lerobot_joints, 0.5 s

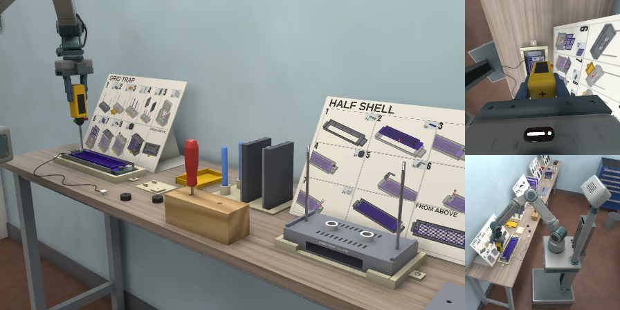R joints -141 -44 -125 107 -45 55 143, 551 6 212, 0 -1 -100, 97 -26 0, 42. Torso joints 590. Base. Camera -664 -1145 442, 87 42 -26, 43 -90 -1
{"j1.pos": -141.3, "j2.pos": -44.1, "j3.pos": -124.9, "j4.pos": 106.6, "j5.pos": -45.4, "j6.pos": 54.5, "j7.pos": 142.7, "grip.pos": 38, "t1.pos": 590.2, "forward.pos": 0.0, "left.pos": 0.0, "turn_left.pos": 0.0}

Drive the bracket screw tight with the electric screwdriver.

{"j1.pos": -141.5, "j2.pos": -44.5, "j3.pos": -125.5, "j4.pos": 106.9, "j5.pos": -45.9, "j6.pos": 53.9, "j7.pos": 143.1, "grip.pos": 29, "t1.pos": 589.7, "forward.pos": 0.0, "left.pos": 0.0, "turn_left.pos": 0.0}
